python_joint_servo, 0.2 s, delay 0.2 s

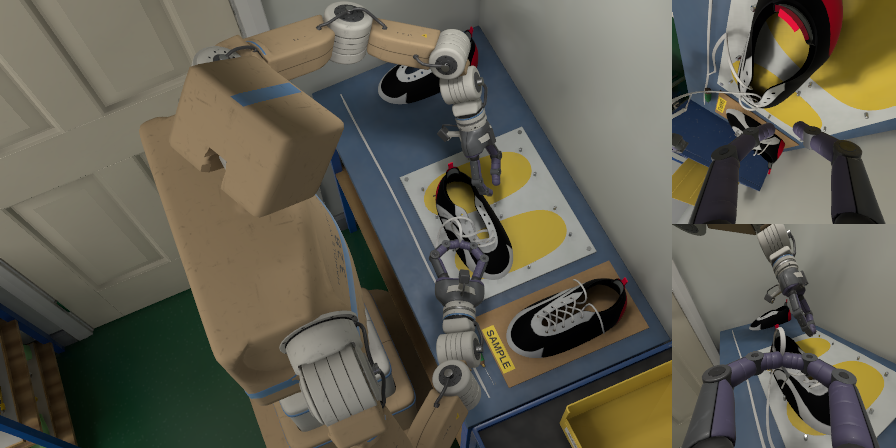R joints 3 29 -42 101 -21 6 117, 341 -12 165, 43 89 -16, 88 -45 -14, 0, tips 0 -8 131, 0 4 131. L joints 64 22 -78 63 -58 6 -15, 462 92 119, 4 -57 -82, 74 57 -36, 20, tips 0 19 146, 0 -18 147. Torso joints 620. Base. Camera 51 -580 1660, 5 43 -90, 92 -37 -12
right.servo_j([0.047, 0.501, -0.734, 1.761, -0.364, 0.099, 2.035])
right.gripper.move(0.000)
right.move_thumb(0.000, -0.008, 0.131)
right.move_index(0.000, 0.004, 0.131)
left.servo_j([1.122, 0.387, -1.357, 1.091, -1.015, 0.098, -0.255])
left.gripper.move(0.020)
left.move_thumb(0.000, 0.019, 0.146)
left.move_index(0.000, -0.018, 0.147)
torso.move(0.620)
base.move(0.000, 0.000, 0.000)

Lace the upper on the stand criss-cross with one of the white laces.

right.servo_j([0.277, 0.473, -0.953, 1.587, -0.364, 0.258, 1.406])
right.move_thumb(0.000, -0.002, 0.126)
right.move_index(0.000, -0.006, 0.125)
left.servo_j([1.121, 0.387, -1.356, 1.090, -1.016, 0.100, -0.255])
left.move_index(0.000, -0.018, 0.146)
